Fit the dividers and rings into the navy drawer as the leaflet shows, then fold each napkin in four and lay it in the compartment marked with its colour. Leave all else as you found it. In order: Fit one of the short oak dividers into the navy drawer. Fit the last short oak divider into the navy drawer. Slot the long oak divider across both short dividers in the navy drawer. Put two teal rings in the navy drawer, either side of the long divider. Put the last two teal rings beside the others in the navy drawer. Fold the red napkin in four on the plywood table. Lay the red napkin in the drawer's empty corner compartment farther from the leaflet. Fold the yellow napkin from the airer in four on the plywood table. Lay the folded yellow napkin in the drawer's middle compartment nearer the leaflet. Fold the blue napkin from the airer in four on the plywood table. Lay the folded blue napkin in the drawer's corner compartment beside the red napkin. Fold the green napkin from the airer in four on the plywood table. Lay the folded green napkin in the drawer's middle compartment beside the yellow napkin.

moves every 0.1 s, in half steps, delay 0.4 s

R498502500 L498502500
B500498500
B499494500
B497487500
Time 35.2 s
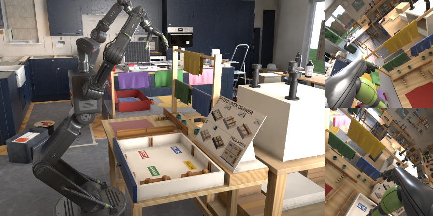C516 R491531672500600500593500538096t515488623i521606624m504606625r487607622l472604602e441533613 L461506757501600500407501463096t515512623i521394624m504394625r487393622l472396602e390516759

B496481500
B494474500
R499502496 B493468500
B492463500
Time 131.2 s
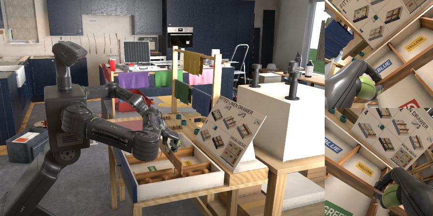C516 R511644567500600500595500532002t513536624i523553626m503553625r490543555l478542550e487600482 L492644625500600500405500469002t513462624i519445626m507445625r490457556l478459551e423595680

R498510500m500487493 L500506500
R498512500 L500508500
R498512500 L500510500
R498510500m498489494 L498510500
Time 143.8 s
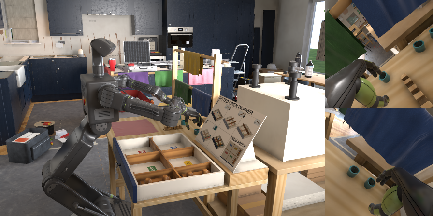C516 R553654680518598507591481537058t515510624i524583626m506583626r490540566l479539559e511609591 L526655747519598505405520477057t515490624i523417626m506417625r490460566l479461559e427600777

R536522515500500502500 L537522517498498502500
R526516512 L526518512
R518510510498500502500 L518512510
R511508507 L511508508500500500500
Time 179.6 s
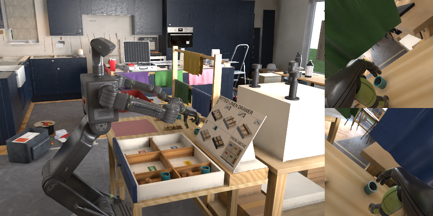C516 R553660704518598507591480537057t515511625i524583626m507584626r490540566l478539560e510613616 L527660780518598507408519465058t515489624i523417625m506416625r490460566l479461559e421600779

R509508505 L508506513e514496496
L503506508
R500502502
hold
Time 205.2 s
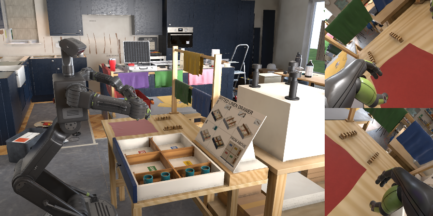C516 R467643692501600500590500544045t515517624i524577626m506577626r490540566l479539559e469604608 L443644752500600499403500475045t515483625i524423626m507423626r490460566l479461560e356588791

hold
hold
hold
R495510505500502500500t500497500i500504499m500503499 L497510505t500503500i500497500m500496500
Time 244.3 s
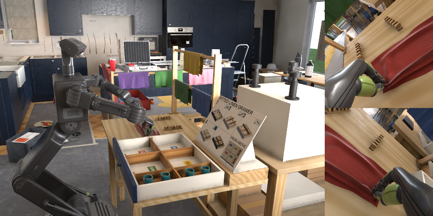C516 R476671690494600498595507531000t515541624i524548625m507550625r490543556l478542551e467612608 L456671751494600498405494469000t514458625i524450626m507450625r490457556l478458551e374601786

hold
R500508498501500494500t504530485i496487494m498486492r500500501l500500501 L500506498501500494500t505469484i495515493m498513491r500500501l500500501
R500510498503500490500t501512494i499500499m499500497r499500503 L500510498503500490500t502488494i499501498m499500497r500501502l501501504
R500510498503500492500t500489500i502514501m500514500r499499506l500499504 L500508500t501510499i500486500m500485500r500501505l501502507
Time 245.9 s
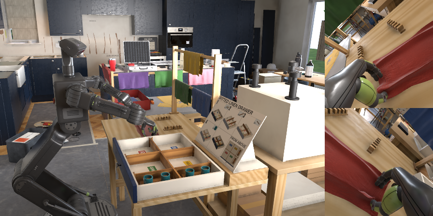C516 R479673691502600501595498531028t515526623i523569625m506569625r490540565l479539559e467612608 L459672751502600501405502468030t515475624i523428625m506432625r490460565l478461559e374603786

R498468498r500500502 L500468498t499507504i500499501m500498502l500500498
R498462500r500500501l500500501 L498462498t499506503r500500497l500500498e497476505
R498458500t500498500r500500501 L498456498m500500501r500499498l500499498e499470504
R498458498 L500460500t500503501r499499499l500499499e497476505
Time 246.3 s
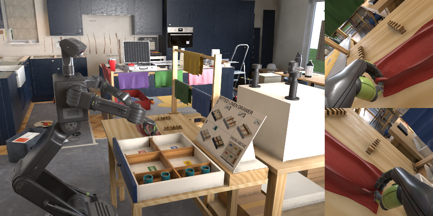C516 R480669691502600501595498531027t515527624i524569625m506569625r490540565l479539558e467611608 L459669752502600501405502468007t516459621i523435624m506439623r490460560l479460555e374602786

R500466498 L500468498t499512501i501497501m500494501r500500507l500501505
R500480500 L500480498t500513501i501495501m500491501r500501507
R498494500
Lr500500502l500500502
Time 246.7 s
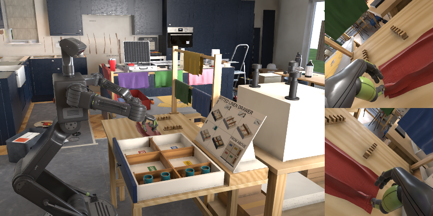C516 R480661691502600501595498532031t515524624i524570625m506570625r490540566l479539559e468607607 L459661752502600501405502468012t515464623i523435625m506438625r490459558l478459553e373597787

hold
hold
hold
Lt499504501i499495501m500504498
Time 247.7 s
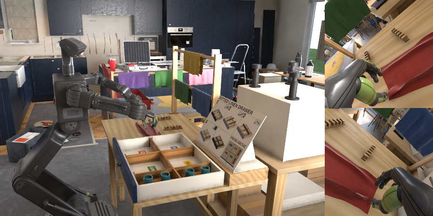C516 R480659692502600501595498532031t515524624i524570625m506570625r490540566l479539559e468606607 L459658752501600501405502468046t515491626i521413628m505447610r490460566l478461559e373596787

Lm500499496
hold
Lt500497501i500501501m500500499
R500502500500496500500 L497500496500504500500t500483502i500518502
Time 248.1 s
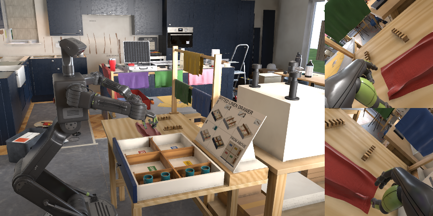C516 R480659692502600501595498532031t515524624i524570625m506570625r490540566l479539559e468606607 L459658752501600501405502468072t515513623i516395624m506457576r490460566l478461559e373596787

R503502504500492500500 L497500492500510500500
R505500507500486500500 L498500488500516500500t500487500
R508500511500478500500 L498502484500520500500t500491499i500510499
R510500515500474500500 L499502480500526498500t499489500i499511500
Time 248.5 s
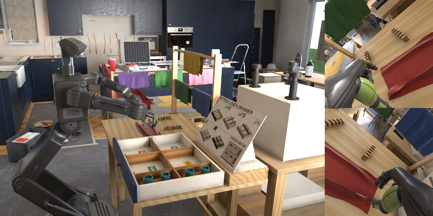C516 R480659692502600501594498533031t515524624i524570625m506570625r490540566l479539559e468606607 L459658751501600501405501470064t515507624i515400625m506456575r490460566l478461559e373596787

R513502518500470500500 L498500474500532498500t499487500i499512500
R513500520502466500500e503484492 L496500474500534500500t500488500i500511500
R513500520502464500500 L498500474500534500500t500491500i500505500
R513500520500464500500 L498502474500534500500t500501500
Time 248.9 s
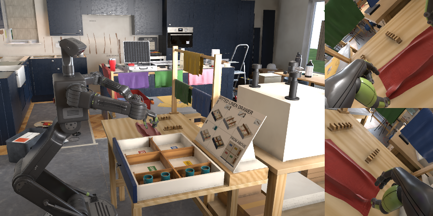C516 R481659694501600500589499546031t515524624i524570625m506570625r490540566l479539559e468605606 L459658748502600500401502484038t515490624i515419625m506457574r490460566l478461559e372596788

R511502521500466500500 L498502472500536500500t501494499i501511498m500500499r500500499
R511502521500466500500 L498502472498536500500t500497500i500503500m500499500r500500501
R513502520502464500500 L498500472498534498500t501489498i501510498m500500499r500500499e508484499
R513500520502464500500 L498500474500534498500t500501500i500498500m500500501r500500501e514484496
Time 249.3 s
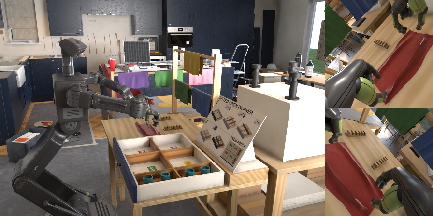C516 R484659699501600501574499567031t515524624i524570625m506570625r490540566l479539559e469602605 L459658743502600500400502510022t515479625i515427626m506457574r490460566l478461559e372595788

R513500520500466500500 L498500472500534500500t500501500i500497500e514492496
R511502523500466498500 L498504472500534500500i499495501
R507506523502464500500 L498508474500534500500
R506510525502464500500 L500510472500536500500
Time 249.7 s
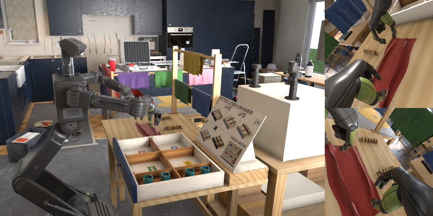C516 R487659704500600501554499584031t515524624i524570625m506570625r490540566l479539559e469601607 L459658737502600499406502535011t516473623i516436624m506457574r490460565l478461559e374593787

R502514528500466500500 L502512471500536500500
R500514530500466498500 L502516471500536500500
R500516530500464498500 L502516471500534498500
R498518531500464500500 L502516469500534498500
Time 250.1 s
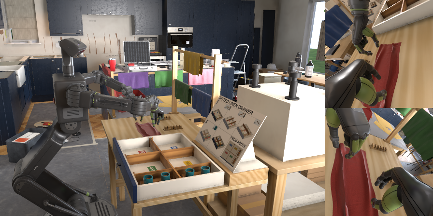C516 R489660709500600502530499595031t515524624i524570625m506570625r490540566l479539559e469601611 L459660731501600499419502558017t515476624i515431625m506457575r490460566l478460559e378593786

R498516531500466500500 L502516471500534500500
R498516531502466500500 L502516471500536500500e534514481
R501516532502464498500 L502516471500536500500
R498516529500468498500 L500516474502532500500
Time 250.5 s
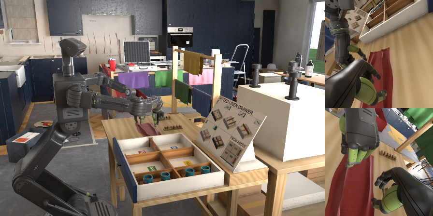C516 R490663716500600501505499600031t515524624i524570625m506570625r490540566l479539559e468605621 L460663725501600498436502577017t515476624i515431625m506457575r490460566l478460559e383597783

R497512523500474500500 L501514478502526500500
R498510516500480500500 L499510482500520500500
R500506512500484500500 L500508488500514500500
R499504506 L501504494500508500500
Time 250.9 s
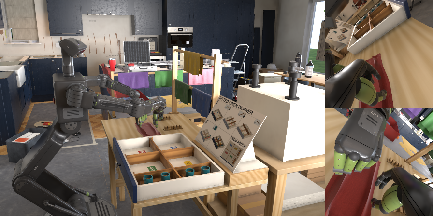C516 R490666723500600502480498598031t515524624i524570625m506570625r490540566l479539559e464609633 L460666719501600498458502591017t515476624i515431625m506457575r490460566l478460559e389601779

L499502496
R498502498500500498500
hold
hold
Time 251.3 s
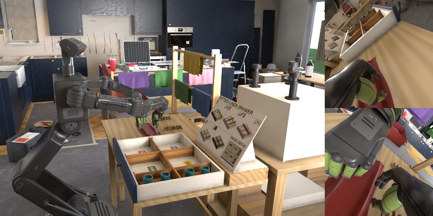C516 R490667726499600502469498595031t515524624i524570625m506570625r490540566l479539559e461610641 L461667717500600498469502595017t515476624i515431625m506457575r490460566l478460559e393603777

R500502498
R500508498 L498508498
R498516498 L498516498
R498522500 L498520500
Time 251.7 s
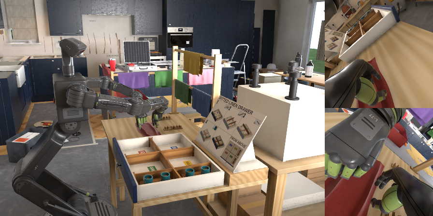C516 R490667726500600501469499595031t515524624i524570625m506570625r490540566l479539559e461610641 L461667716500600498469502595017t515476624i515431625m506457575r490460566l478460559e393603777

R500522500 L498520500500500498500
R500518498 L498518498
R500516498 L498516498
R498510498
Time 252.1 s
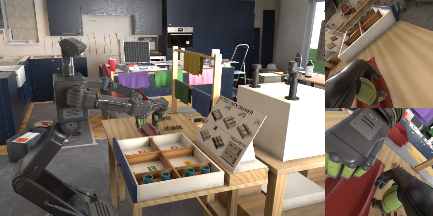C516 R490670726499600501469499595031t515524624i524570625m506570625r490540566l479539559e460611642 L461670716500600498469502595017t515476624i515431625m506457575r490460566l478460559e393604777

hold
Rt500501500
L500504500498500500500
hold
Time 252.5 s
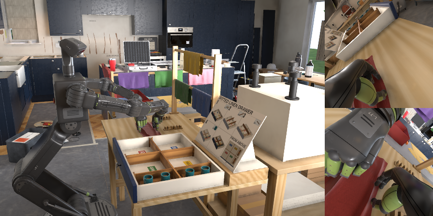C516 R490673726500600501469499595032t515523624i524570625m506570625r490540566l479539559e459612643 L460673716501600498469502595017t515476624i515431625m506457575r490460566l478461559e392606777

L498504498t500501501
Rt500505500i500495500m500495500 Lt499496500i500504500
hold
Rt500505500i500495500m500495500 L498506500t500495500i500504500
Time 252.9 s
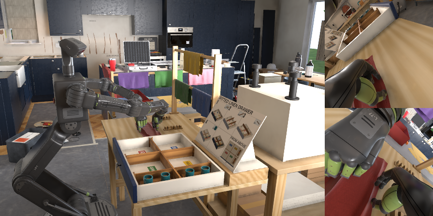C516 R490673726500600501469499595031t515523624i524570625m506570625r490540566l479539559e459612643 L461673716501600497469503595017t516476624i515431625m506457575r490460566l478460559e392606777

Rt500505500i500495500m500495500 Lt500495500i500504500
Rt500505500i500495500m500495500 Li500504500
Rt500505500i500495500m500495500 Lt500495500i500504500
Rt500506500i500495500m500495500 Lt500495500i500505500
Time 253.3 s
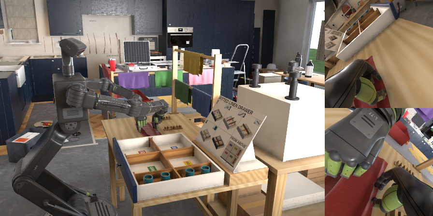C516 R490673726500600501469499595023t515527625i524565625m506565625r490540566l479539559e459612643 L460673716501600497469503595013t515474624i515434625m506457575r490460566l478461559e392606777

Rt501506500i500495500m500495500 L500508498500500500500t500494500i500505500
Rt501506500i499494500m500494500 Lt500493499i500505500
Rt501507500i499494500m500494500 L497508496t500493499i501505500
Rt500507499i500493499m500494499 Lt500493499i501505500
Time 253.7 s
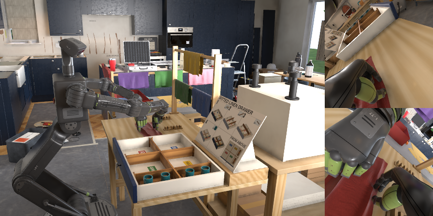C516 R490673726500600501469499595013t514532625i524559626m506559626r490540566l479539559e459612643 L460673717501600498469503595008t515471625i516439625m506457575r490460566l478461559e392606777

Rt500508499i500493499m500494500 Li501505500
Rt500509499i500493499m500495500 L498506498t500494500i500505500
R498506498 Lt500494500i500506499
Rt500508499 Lt500494499i501506498
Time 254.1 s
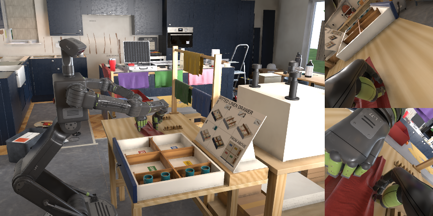C516 R490673726500600501469499595001t515537625i524553626m506552625r490540566l479539559e459612643 L461673717501600498469502595000t515466625i516445626m506457575r490460566l478460559e392606777

Rt501510496i498497499m500495497 Lt500492500
Rt502522491i496491497m499489494r500500498l500500498 Lt500492499
Rt504533483i495486494m498484490r500500497l501500497 Lt500491499
Rt504535481i495484492m496483489 Lt500491498
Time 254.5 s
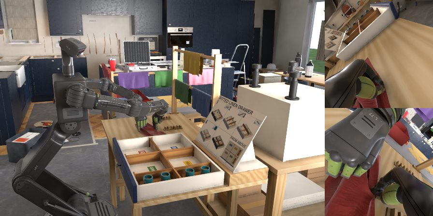C516 R490673726500600501469499595000t515540626i525548625m506549626r490540566l479539559e459612643 L461673717501600498469502595000t515463625i517450625m506457575r490460566l478461559e392606777

Rr500500497l501501497
Ri497484492r500500497 Li500502499
Rt505533482l500500498 Lt502480494i502512496m500500498r500500499
Rr500500497l500500498 Lt503468487i504524488m500500497r500500497l501500498
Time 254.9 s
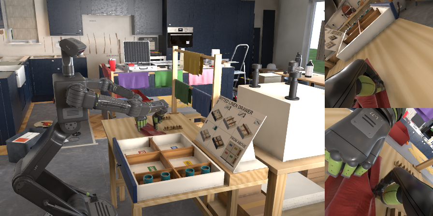C516 R490673726500600501469499595000t514543625i521548625m506548626r490540563l479539557e459613643 L461672717501600498469502595000t514460626i517449625m506457575r490460566l478461559e392606777

Rl500500498 Lt505460480i507533481m500500497
Rr500501497l500501498 Li507534480m500500497r500500497l501499497
Li506533481m500500497r500500497
Rr500501498l500501499 Lm500500497r500500497l500500498
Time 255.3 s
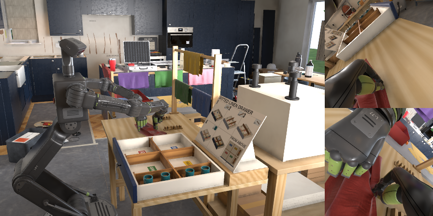C516 R490673726500600501469499595000t515544624i523548625m507547625r490540560l479540554e459613643 L461673717501600498469502595000t514456625i517448626m506456573r490460565l479461559e392606777

Rr500501499l500501499 Lm500500497r500500497l500500498
Lm500500497r500500497l500500498
Rr499501499l500501499 Li506530482l500499498
Rr499501499 Lt511470484i504521486m500500497r500499497l500499498
Ll500499498
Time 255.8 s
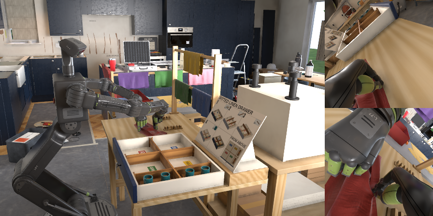C516 R490673726500600501469499595000t515544624i523548625m507547625r490541557l478541552e459613643 L460673716501600498469503595000t509454624i517450625m506455570r490460561l479460555e392606777

Lm501500497l500499498
Lt511472485r499499499
Lm500500498
Lr499498499
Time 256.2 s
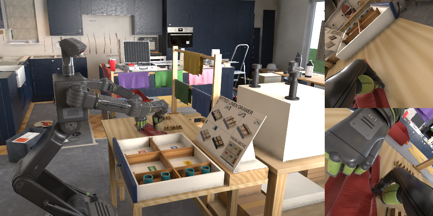C516 R490673726500600501469499595000t515544624i523548625m507547625r490543556l478542551e459613643 L460673716501600497469503595000t508447622i519460621m506452568r491459557l478458551e392606776

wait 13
R498494498 L500490498
R498482498 L500480498
R500474498e509480493 L500474498e501480504
R500474498m497484490 L498474498
R500472500 L498474500
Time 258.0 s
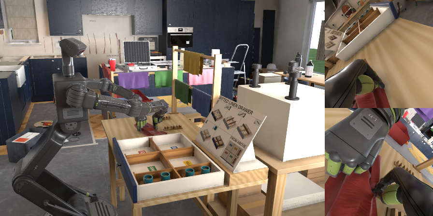C516 R489673726499600501469499595000t515544624i523548625m507547625r490543556l478542551e459612643 L460673716501600497469503595000t508447622i519460621m506452568r490457556l478458551e392606777

R498474498 L498476500t506510503i498488504m501503500r500501503l501501502
R498474498 L500476498t506510504m501505501r500502506l501502505
R500476498t500499501i500502501m500503500r500500502l501499502 L500474498t506510504i499489502m500504503r500502507l501502506
R500478498r500499505l501498505 L500476498t506502502i500496501m500502499r500500501l500500501
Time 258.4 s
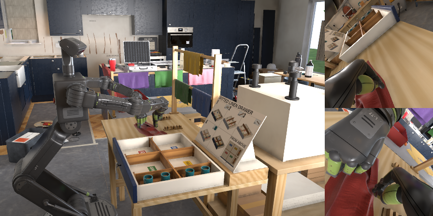C516 R490666726500600501469499595000t515544624i523548625m506547625r490543556l478542551e461609641 L460666717501600498469503595000t508447622i519460621m506452568r490457556l478458551e392602778

R498482498t501499500i501502501m499503500r500498507l501498506 L500482500t506503502i500494502m500501500r500499500l500500501
R498490498t501502498m499500499l500499505 L500490498t506502501i501495502r500500499l500500499
R500496500r500499503l500499503 Lt505502501
Rt501503498i499499499r500500502
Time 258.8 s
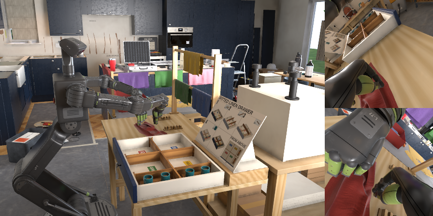C516 R490662726500600501469499595000t515542625i524550626m506550626r490542558l479541553e462607640 L461661716501600498469503595000t508452623i519457621m506455570r490459562l479460556e392600778

Rt501504499i499499499m500498500r501500500l501500500 Lm500501499
Ri499499499r500500498l501501498 Lt502505502i501496502
Rt501505499 Lt501509503i502492504m500501503
Rt501504499i501501500 Lt499523503i502472507m499502519r500500501
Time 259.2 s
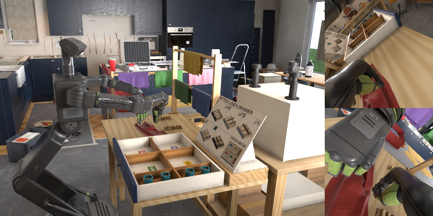C516 R490660726500600501469499595000t515542624i524550626m505551625r490540564l478539558e462606640 L461660716501600498469503595000t509450623i520457621m506455570r490459561l478460555e392599778

Lt499537501i506450505m498479546r500500502l501500502
Rt501503498i501502500m501500499r500500501l500500501 Lt500544498i505456501m498452551r500501503l501501502
Rt501502499 Lt504540496i503465496m501441533r500501503l500501504
Rt501503499r500500502 Lt505526496m502464510r500500502
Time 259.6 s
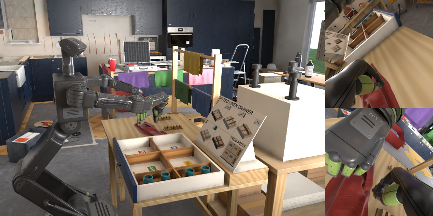C516 R490660726500600501469499595000t515542624i523548625m505550626r490540562l479540556e462606640 L461660716501600498469503595000t509460626i522446625m506457575r490459561l478460555e392599778

Rt501505498i500501500m500498499r500501500 Lt504513498m502481500r500500502l500500502
Rr500501499l500500499 Lt503504499i499498499m501492499
Rr500500498
Rr500500498 Lt501500500i499500500
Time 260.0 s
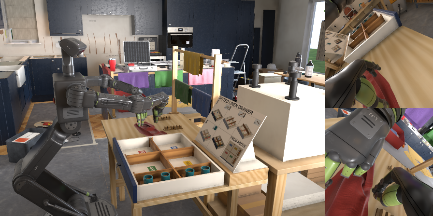C516 R490660726500600501469499595000t515541624i524548625m506550625r490540563l479540557e462606640 L461660716501600498469503595096t512510623i526395624m506401626r490460565l478461559e392599778

R499500496500502500500t500503499i502506502m500501500r500500499 L498500500500498500500t500484502i499514501m500511500
R501500494500506500500t500493500i502512502m500510501r500500501l501500501 L499500504500492500500t500481502i499517501m500512500
R503498492500510500500t500481501i502520502m501519502r500500502l501499503 L499498508500484500500t501484501i499514500m500512500
R505496489498516500500t500477501i501522500m500521501r500501503 L499498510500480500500t501489500i500511500m500512500
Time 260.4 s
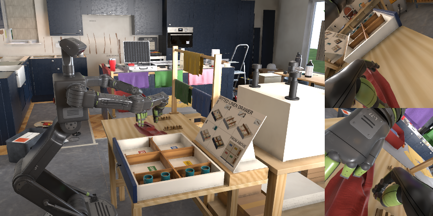C516 R490660726500600501469499595000t515541624i524548625m506550625r490541562l478540556e462606640 L461660716501600498469503595096t514512622i525394624m507394625r490460566l479461560e392599778

R508496487496520501500i500516499m500515500r500500502l500500502 L502496512500476500500t501494500i500507500m500512500e487484510
R512496484496524501500i499510498r500500502l500500501 L500496514502470502500t500496500i500505500m500505500e484478512
R514494482496528501500i499503499 L500496516502466502500t500499500i500501500e482480513
R511494480496528499500i499501499r500499501e512480470 L500496516500466500500t500495500i500503500m500501500r500500499l500500499e482480513
